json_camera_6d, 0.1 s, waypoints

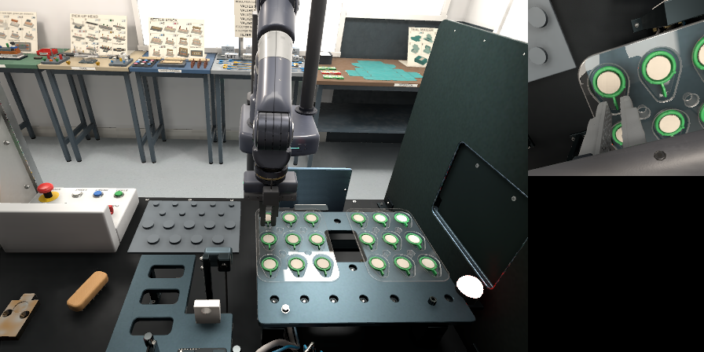R 10 101 733, -3 83 56, 100 1 5, 13. Base. Camera 646, 4 -83 -56
{"arm": {"position": [0.010, 0.101, 0.733], "rotation": [-0.037, -0.559, 0.828, 0.999, 0.007, 0.049], "gripper": 0.013}, "base": [0.000, 0.000, 0.000]}

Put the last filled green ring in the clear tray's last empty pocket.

{"arm": {"position": [0.010, 0.092, 0.728], "rotation": [-0.036, -0.558, 0.829, 0.999, 0.011, 0.050], "gripper": 0.035}, "base": [0.000, 0.000, 0.000]}
